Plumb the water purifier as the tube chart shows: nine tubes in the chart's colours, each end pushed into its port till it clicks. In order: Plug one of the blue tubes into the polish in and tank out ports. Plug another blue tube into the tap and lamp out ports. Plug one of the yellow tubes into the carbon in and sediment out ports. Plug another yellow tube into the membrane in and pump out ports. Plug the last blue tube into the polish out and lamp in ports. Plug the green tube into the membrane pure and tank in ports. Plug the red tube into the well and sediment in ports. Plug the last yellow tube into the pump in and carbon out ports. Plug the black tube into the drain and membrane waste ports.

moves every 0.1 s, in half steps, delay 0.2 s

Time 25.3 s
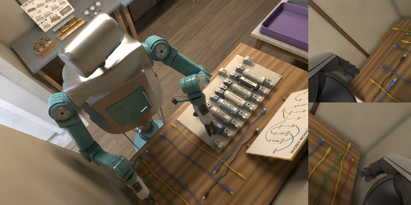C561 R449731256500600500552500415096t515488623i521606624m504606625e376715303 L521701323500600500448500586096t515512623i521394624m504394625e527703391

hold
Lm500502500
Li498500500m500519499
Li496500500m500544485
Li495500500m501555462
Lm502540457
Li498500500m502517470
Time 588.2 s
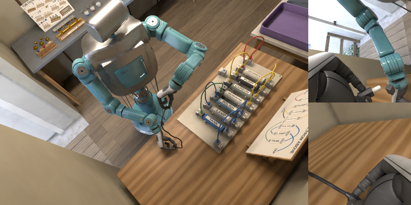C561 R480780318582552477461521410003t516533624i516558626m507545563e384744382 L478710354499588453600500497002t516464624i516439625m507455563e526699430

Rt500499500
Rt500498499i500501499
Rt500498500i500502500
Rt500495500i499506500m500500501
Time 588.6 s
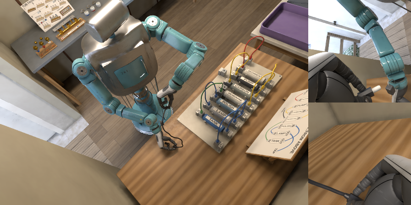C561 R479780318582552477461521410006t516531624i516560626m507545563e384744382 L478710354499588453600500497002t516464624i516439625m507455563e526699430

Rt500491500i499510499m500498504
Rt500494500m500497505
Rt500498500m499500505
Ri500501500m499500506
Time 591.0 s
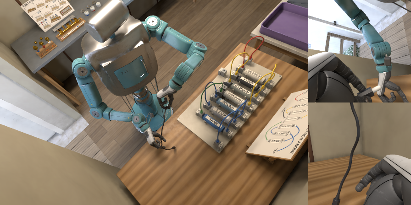C561 R465770322574562475493470405017t515524624i515570625m506543574e361745377 L478710354499588453600500497002t516464624i516439625m507455563e526699430

R494494500472482516500
R494494500472480516500
R492496501472480516500
R492496501472480516500
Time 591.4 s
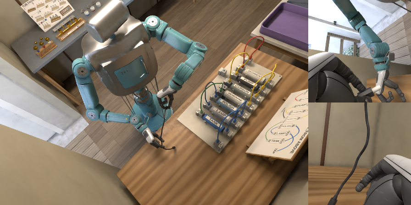C561 R463769321570565471511450414017t515524624i515570625m506543574e357743373 L479710354499588453600500497002t516464624i516439625m507455563e526699430

R494494500472480516500
R494494500472480518500
R492496503474480517500
R492494501473482515500
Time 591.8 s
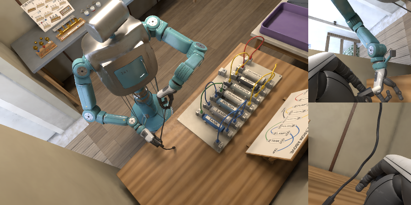C561 R461768321567567467529436429017t515524624i515570625m506543574e353740370 L478710354499588453600500497002t516464624i516439625m507455563e526699430

R493496498474480517500e484478476
R494498500477480518500
R491498499477478520500
R492498501480478522500
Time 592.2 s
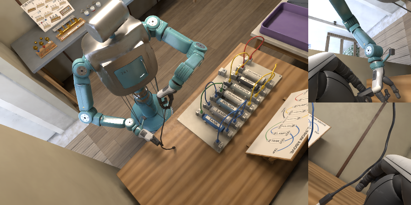C561 R460767321563568463547429449017t515524624i515570625m506543574e349737366 L478710354499588453600500497002t516464624i516439625m507455563e526699430

R492496501480478522500
R494496500480476522500
R491498499480476522500
R491500499480476523500
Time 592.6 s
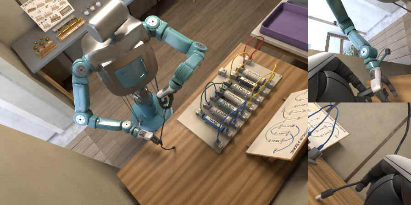C561 R458767321558572462565431469017t515524624i515570625m506543574e346730360 L478710354499588453600500497002t516464624i516439625m507455563e526699430

R491500499480476523500
R491498499480478523500
R492498501480478523500
R494498500480476522500
